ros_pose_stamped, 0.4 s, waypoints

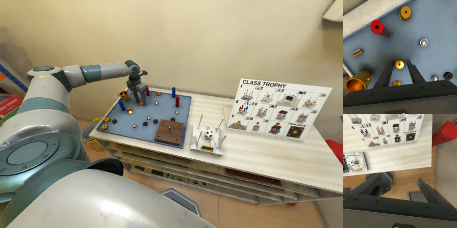R 527 -371 355, 0 0 -100, 0 -100 0, 128. L 563 517 31, 0 0 -100, -5 -100 0, 52. Head 28 49. Camera 124 37 601, 58 31 -75, 47 -88 0
right_pose: {position: {x: 0.5271, y: -0.3710, z: 0.3553}, orientation: {x: 1.000, y: 0.000, z: -0.001, w: 0.000}}
right_gripper: {position: 0.1280}
left_pose: {position: {x: 0.5627, y: 0.5174, z: 0.0305}, orientation: {x: 1.000, y: -0.024, z: 0.000, w: 0.002}}
left_gripper: {position: 0.0518}
head: {pan: 0.485, tilt: 0.850}

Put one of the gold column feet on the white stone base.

right_pose: {position: {x: 0.5270, y: -0.3716, z: 0.3553}, orientation: {x: 1.000, y: 0.000, z: -0.001, w: 0.000}}
left_pose: {position: {x: 0.5629, y: 0.5172, z: 0.0207}, orientation: {x: 1.000, y: -0.024, z: 0.001, w: 0.002}}
